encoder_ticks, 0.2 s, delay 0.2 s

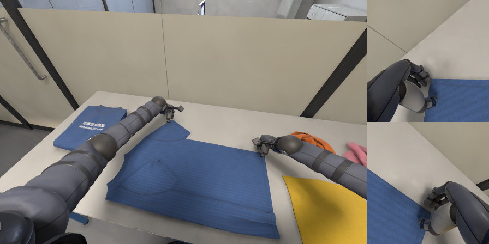R joints 61 49 -84 88 -141 48 -123, 612 -266 841, 0 0 -100, 100 1 0, 30, tips 15 24 124, 21 69 125, 4 69 125, -12 70 122, -28 72 109. L joints 55 20 -50 49 35 -51 24, 738 227 842, 0 0 -100, -100 -1 0, 30, tips 15 -25 124, 21 -69 125, 4 -69 125, -13 -70 122, -27 -72 109. Torso joints 744. Base. Head 12 45. Camera 130 17 1458, 69 15 -71, 21 -98 0
2738,2607,1089,3054,444,2594,649,30,15,24,124,21,69,125,4,69,125,-12,70,122,-28,72,109,2674,2276,1475,2601,2443,1469,2326,30,15,-25,124,21,-69,125,4,-69,125,-13,-70,122,-27,-72,109,744,0,0,2048,2185,2559

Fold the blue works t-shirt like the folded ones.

2733,2603,1088,3043,440,2585,648,30,15,24,124,21,69,125,4,70,125,-12,70,122,-28,72,109,2674,2268,1475,2582,2442,1481,2322,29,15,-25,124,21,-69,125,4,-70,125,-13,-70,122,-27,-72,109,744,0,0,2048,2185,2559
